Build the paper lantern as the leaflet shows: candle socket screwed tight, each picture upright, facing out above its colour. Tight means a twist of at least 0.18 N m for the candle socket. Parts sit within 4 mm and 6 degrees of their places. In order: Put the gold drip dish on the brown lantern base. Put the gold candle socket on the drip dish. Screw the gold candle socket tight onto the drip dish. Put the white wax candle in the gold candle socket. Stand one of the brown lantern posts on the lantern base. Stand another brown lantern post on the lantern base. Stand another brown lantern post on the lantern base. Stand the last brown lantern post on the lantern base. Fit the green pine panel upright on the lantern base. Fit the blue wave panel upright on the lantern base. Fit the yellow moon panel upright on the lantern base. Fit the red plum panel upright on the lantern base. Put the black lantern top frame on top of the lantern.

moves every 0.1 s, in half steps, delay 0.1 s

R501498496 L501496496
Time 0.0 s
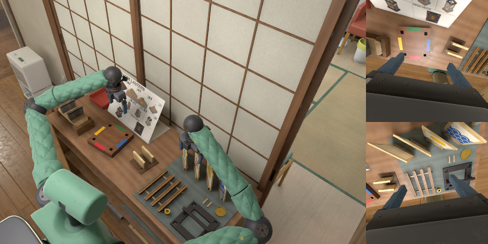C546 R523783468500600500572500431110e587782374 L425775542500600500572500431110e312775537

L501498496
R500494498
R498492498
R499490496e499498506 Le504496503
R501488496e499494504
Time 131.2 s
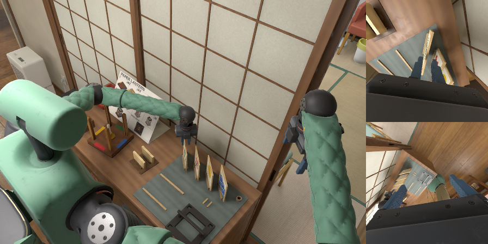C546 R596683390500600500508500400110e580677275 L518803504502600500599498511022e394748539

hold
hold
hold
hold
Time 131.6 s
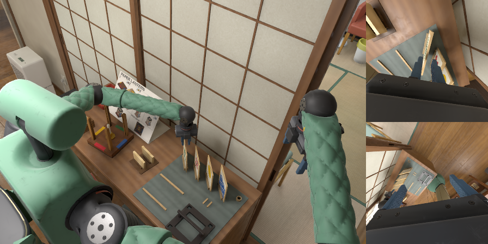C546 R596683390499600500508500400110e580677275 L518803504502600500599498511022e395748538

L496498501
hold
hold
L496496499
hold
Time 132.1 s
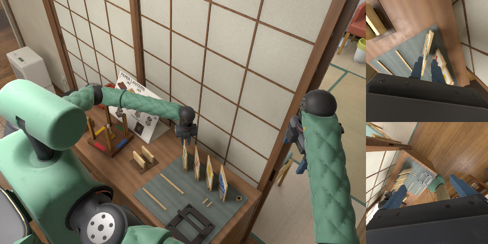C546 R596683390500600500508500400110e580677275 L518803504502600500599498511022e394748539

L496498499
L496508499
L496520499
L496532499
L498538500
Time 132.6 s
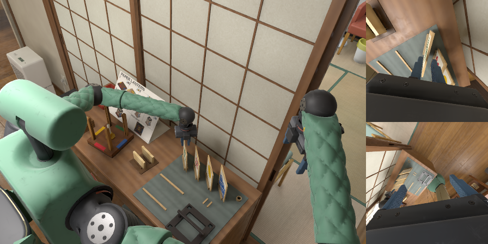C546 R596683390499600500508500400110e580677275 L517806504502600500599498511022e394749538

L498534500
L498520500
L496508499
hold
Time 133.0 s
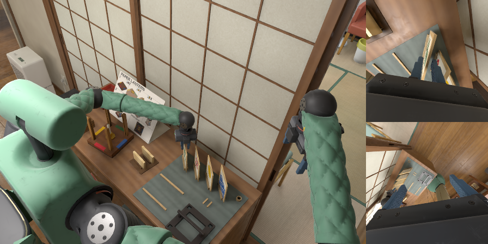C546 R596683390499600500508500400110e580677275 L518813504502600500599498511022e394753537

hold
L498496500500500498478
hold
hold
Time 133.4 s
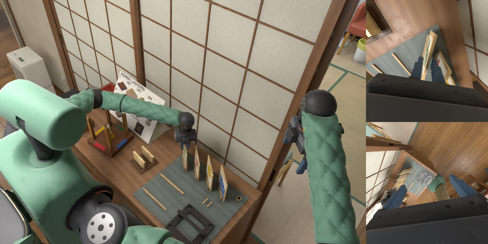C546 R596683390499600500508500400110e580677275 L518813504503600500599497511021e393753537

hold
L498496500
L496484499
L494466499500502500500e511484506
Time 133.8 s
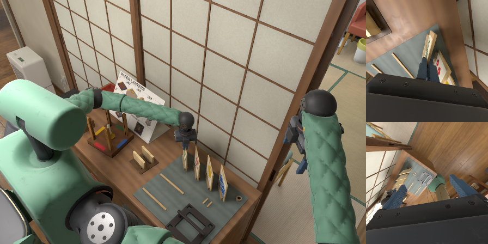C546 R596683390499600500508500400110e580677275 L518813504503600500599497511004e393753537

L485446494500508500500e506474511
L474432486500516500500e498470514
L459430475500526502500
L450438470500532502500
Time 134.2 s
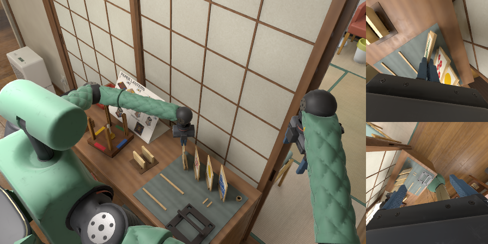C546 R596683390499600500508500400110e580677275 L514801502503600500600497503004e391748539

L441442475500536502500
L440448485500538502500
L436454498500538502500
L434456508500538500500
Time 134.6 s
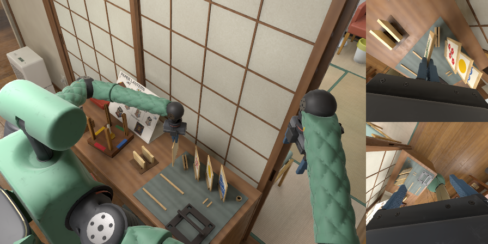C546 R596683390500600500508500400110e580677275 L502790497502600500597498475004e384741543

L431460516500538500500e443462515
L430466522500536502500
L429468527500536502500
L428470531500538500500
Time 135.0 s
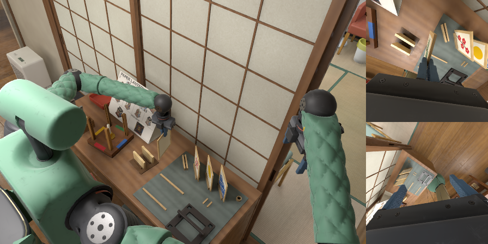C546 R596683390500600500508500400110e580677275 L487782501502600500586498449004e370733546

L426472535500538500500
L425472539500536500500
L425474541500536500500
L425474539500536502500
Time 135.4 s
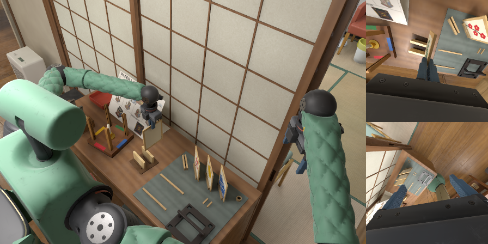C546 R596683390500600500508500400110e580677275 L472776509502600499568498427004e352726547

L425474539502536502500e428462493
L425474539502538500500
L425474539500538500500
L427474539500536502500
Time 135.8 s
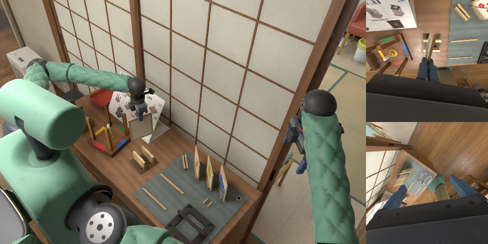C546 R596683390499600500508500400110e580677275 L456771518502600499545499411004e333718544

L427474541500536500500
L425474541500538500500
L425474539500536500500
L427474541502536500500
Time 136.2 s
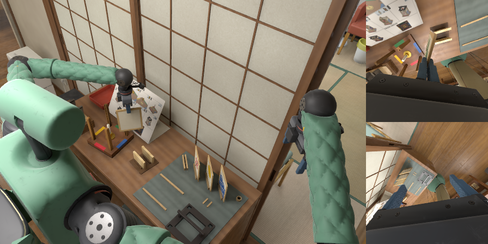C546 R596683390500600500508500400110e580677275 L440766527501600499518499402004e315711539

L429474542502536500500
L433476542500536502500
L436478545500538502500
L440478547502538500500
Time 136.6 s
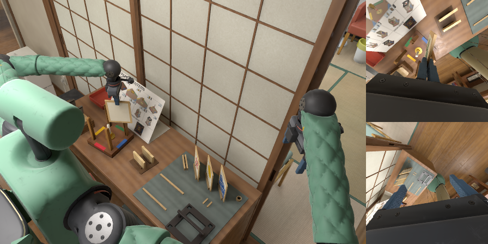C546 R596683390500600500508500400110e580677275 L425761536500600499490499400004e300705531

L445480552502538500500
L455484558500536500500
L472488564500536500500
L487492569502534500500
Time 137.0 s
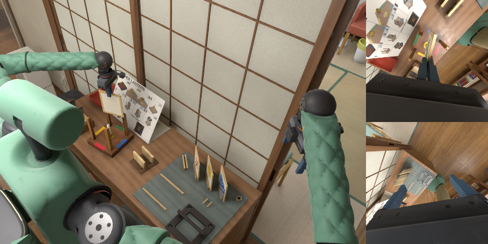C546 R596683390500600500508500400110e580677275 L414757549500600499463499407004e290701525

L495496560502528500500
L499500546502520500500
L500508526502512500500
L499512508500506500500
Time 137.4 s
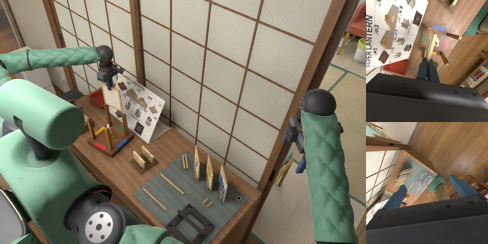C546 R596683391500600500508500400110e580677275 L414757561500600499446500416004e291701526

L498508500
hold
hold
hold
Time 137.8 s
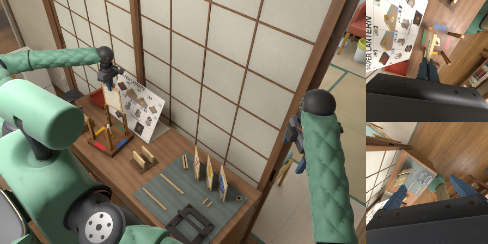C546 R596683390500600500508500400110e580677275 L413759562500600499444499417004e292702526

hold
hold
hold
L501496496
hold
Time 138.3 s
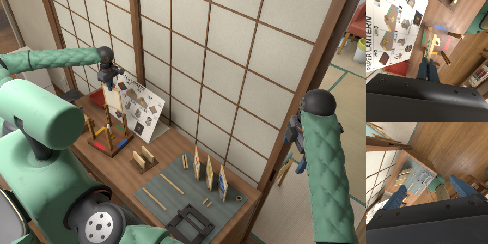C546 R596683391500600500508500400110e580677275 L414759562500600499445499417004e292702526

hold
hold
L498504498502500500500
L496510497
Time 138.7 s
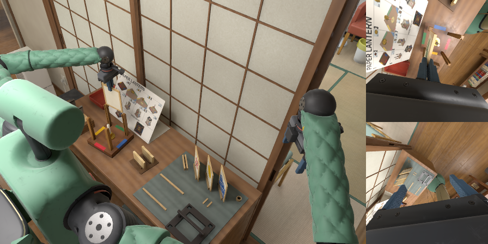C546 R596683391500600500508500400110e580677275 L414759561500600499445500417004e292702526

L496510497502500500500
L498510498e509500507
hold
hold
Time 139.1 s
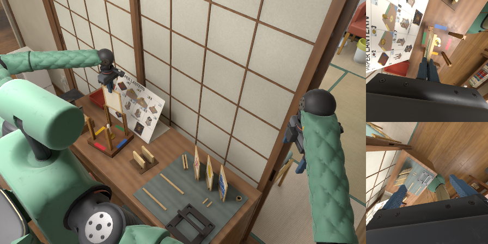C546 R596683391500600500508500400110e580677275 L414762561500600501445500417004e292701526

hold
L498512498
L498532498
L500558498
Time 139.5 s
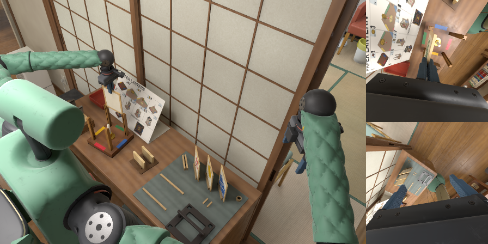C546 R596683390500600500508500400110e580677275 L414765561500600501445500417004e292701526

L500580498
L498596498
L498598498
L498594498
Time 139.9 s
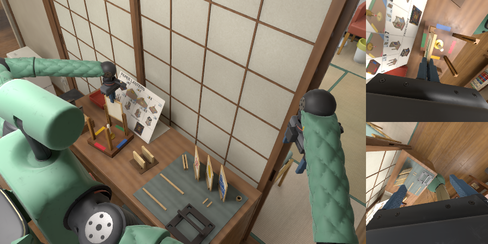C546 R596683391500600500508500400110e580677275 L414784561499600500445500417004e293705527

L498588498
L498574498
L498556498e521518511
L498534498e521510511
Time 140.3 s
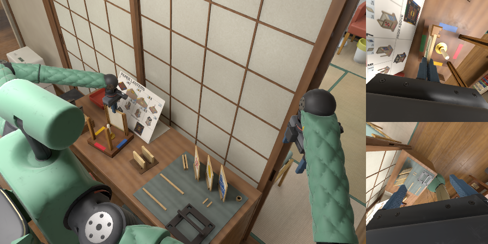C546 R596683391500600500508500400110e580677275 L414802561500600500445500417004e296710528

L500520498
L500508498
L498500498
hold
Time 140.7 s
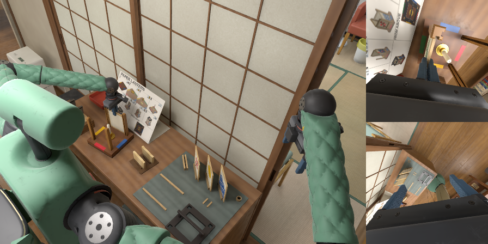C546 R596683390500600500508500400110e580677275 L414806561500600501444500417004e298711529

hold
L498500498498500500515
hold
hold
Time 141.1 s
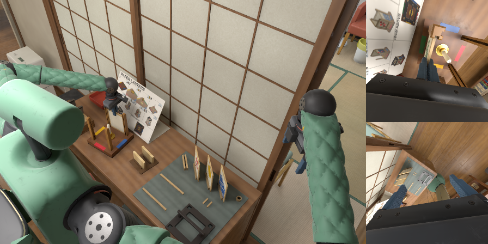C546 R596683390500600500508500400110e580677275 L414806561500600500445500417004e298711529

hold
L498494500
L498482500
L503466496500500500503
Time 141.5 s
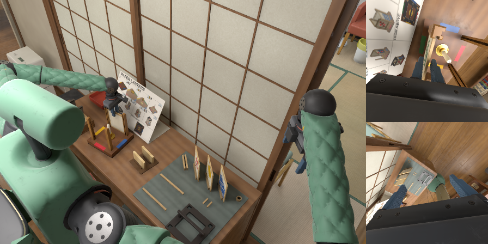C546 R596683391500600500508500400110e580677275 L414806561500600500445500417019e298711529

L514446488502502500500
L530430478502506500500
L548430465500510500500
L564440455500514500500
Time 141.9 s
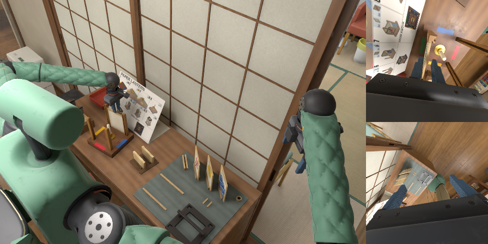C546 R596682390500600500508500400110e580677275 L418794558500600501442501418022e298710529

L577456445500516500500
L584474440500516500500e575524538
L584488440500514500500e581528537
L587496437500514498500e588532536
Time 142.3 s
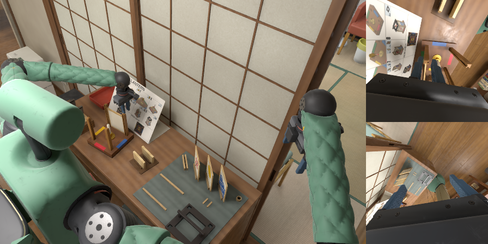C546 R596683391500600500508500400110e580677275 L436786547500600501433501426022e308713535

L585502436498514498500e592536532
L586504439500514500500e598538531
L586506439500514500500e603536528
L586508439500514498500e606532524
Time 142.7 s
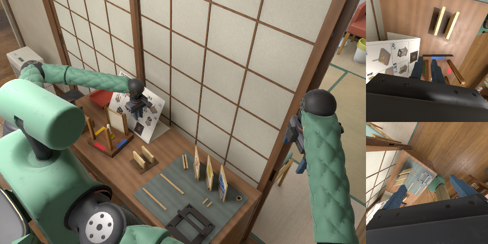C546 R596683390500600500508500400110e580677275 L455787533500600501426501433022e326719542

L586508439500514498500
L586506439500514498500
L584506438500514500500
L582506440500514500500
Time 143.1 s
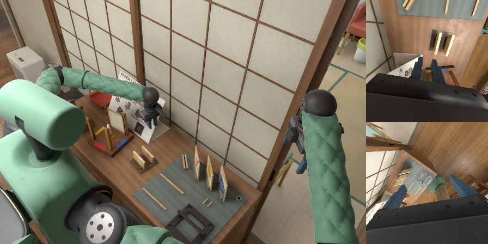C546 R596683390499600500508500400110e580677275 L475789520501600501419501441022e348726546

L586508439500514498500e611524503
L584508440500514498500
L584506442500514498500
L584506440500514498500
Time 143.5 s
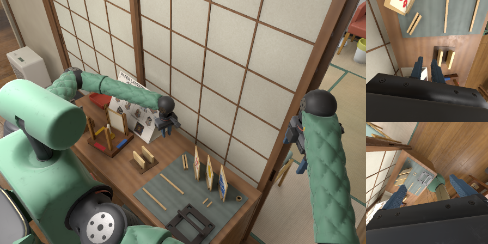C546 R596683390499600500508500400110e580677275 L494792507501600501413501451022e371731547

L582506440500514498500
L584508438500514498500
L584508440500514498500e611514475
L586506439500514500500e612510471
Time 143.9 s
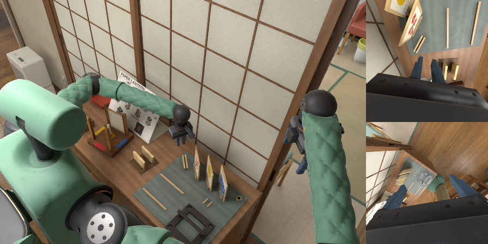C546 R596683390499600500508500400110e580677275 L513794494502600501408502460022e393736544

L586506439500514498500e611512465
L584506440500514498500e603512461
L582506442500514498500e601508459
L584506440500514498500
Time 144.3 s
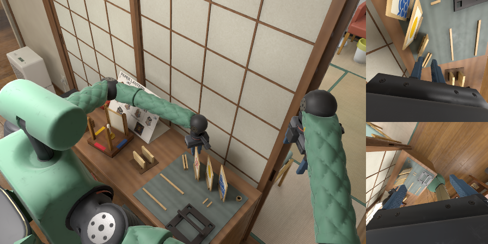C546 R596683390499600500508500400110e580677275 L533796480502600500405502470022e415737537

L584508440500514498500
L584508438500514498500
L582510442500514498500
L577512445500514498500
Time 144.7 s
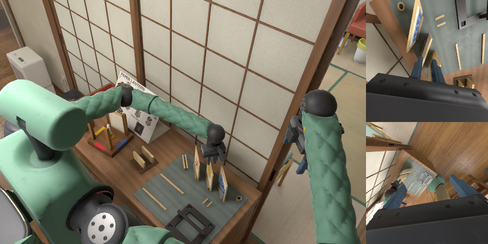C546 R596683390499600500508500400110e580677275 L552798467502600500402502481022e436739527

L564512453500510498500
L548512465500508498500
L527514480
L509512491500502498500
